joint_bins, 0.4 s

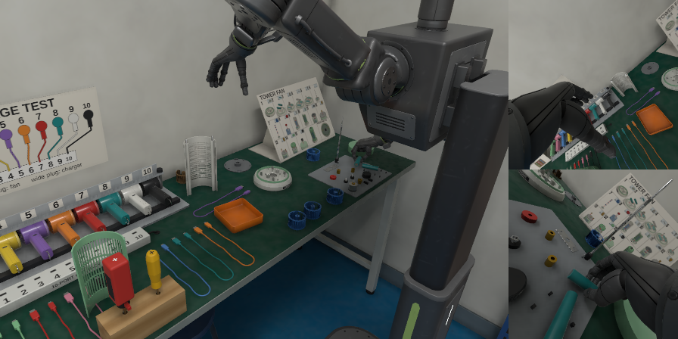R joints -3 34 11 59 85 -42 -74, 423 -472 829, 15 5 -99, 94 30 15, 11, tips 12 28 104, 21 52 105, 5 53 105, -8 34 48, -18 34 43. L joints -6 123 15 138 83 -51 68, 415 254 1286, 0 0 -100, -100 0 0, 81, tips 13 10 103, 18 -89 104, 3 -90 105, -11 -90 102, -24 -88 86. Torso joints 915. Base. Camera -315 904 1582, 62 -62 -48, -70 -71 2

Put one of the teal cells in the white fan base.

102 128 115 198 69 141 219 0 129 128 128 128 128 128 128 128 128 128 129 127 128 129 128 128 128 128 128 128 128 128 255 128 128 128 128 128 128 128 128 128 128 128 128 128 128 128 128 128 128 128
